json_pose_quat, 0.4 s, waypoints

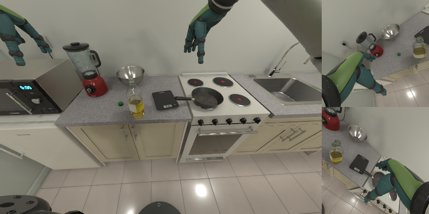R 549 0 426, 0 0 -100, 91 41 0, 96, tips 15 -12 123, 21 106 124, 4 106 125, -13 107 122, -28 104 102. L 381 471 442, 0 0 -100, -91 -41 0, 96, tips 15 12 123, 23 -106 124, 6 -106 125, -10 -39 71, -22 -38 64. Camera 131 19 547, 71 17 -68, 23 -97 0
{"right": {"position": [0.549, 0.000, 0.426], "rotation": [0.000, -0.544, -0.839, 0.000], "gripper": 0.096, "thumb": [0.015, -0.012, 0.123], "index": [0.021, 0.106, 0.124], "middle": [0.004, 0.106, 0.125], "ring": [-0.013, 0.107, 0.122], "little": [-0.028, 0.104, 0.102]}, "left": {"position": [0.381, 0.471, 0.442], "rotation": [0.000, 0.839, -0.544, 0.000], "gripper": 0.096, "thumb": [0.015, 0.012, 0.123], "index": [0.023, -0.106, 0.124], "middle": [0.006, -0.106, 0.125], "ring": [-0.010, -0.039, 0.071], "little": [-0.022, -0.038, 0.064]}}

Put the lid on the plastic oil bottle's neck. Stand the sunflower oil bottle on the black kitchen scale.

{"right": {"position": [0.551, 0.009, 0.411], "rotation": [0.025, -0.554, -0.831, -0.030]}, "left": {"position": [0.383, 0.472, 0.417], "gripper": 0.080, "thumb": [0.015, 0.001, 0.124], "index": [0.024, -0.091, 0.125], "middle": [0.006, -0.093, 0.125], "ring": [-0.010, -0.040, 0.066], "little": [-0.021, -0.039, 0.059]}}
